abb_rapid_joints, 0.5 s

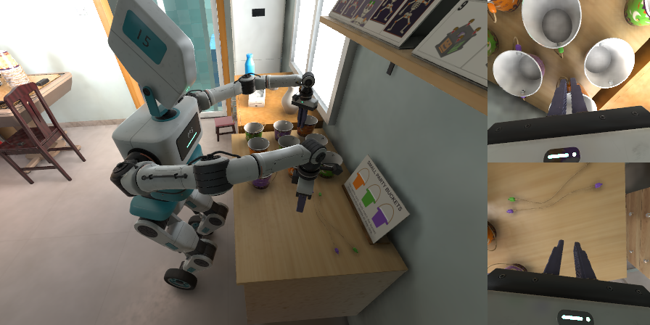R joints 111 11 -119 58 -59 81 46, 583 -107 136, 0 0 -100, -12 -99 0, 24. L joints 97 44 -93 43 -88 95 -121, 583 471 123, 0 0 -100, -86 50 0, 10. Torso joints 265. Base. Camera 497 -629 799, -17 73 -67, 98 20 -4
T_ROB_R: MoveAbsJ [110.9,11.0,-119.3,58.0,-59.1,81.1,46.2], vmax, fine, tool0;
T_ROB_R: g_MoveTo 23.8;
T_ROB_L: MoveAbsJ [96.7,44.2,-92.8,43.0,-88.3,94.8,-121.5], vmax, fine, tool0;
T_ROB_L: g_MoveTo 9.9;
Set_torso [265.3];
Set_base [0.0,0.0,0.0];

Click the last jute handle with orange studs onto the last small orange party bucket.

T_ROB_L: MoveAbsJ [93.3,45.0,-92.8,44.6,-88.2,91.4,-120.2], vmax, fine, tool0;
T_ROB_L: g_MoveTo 23.9;
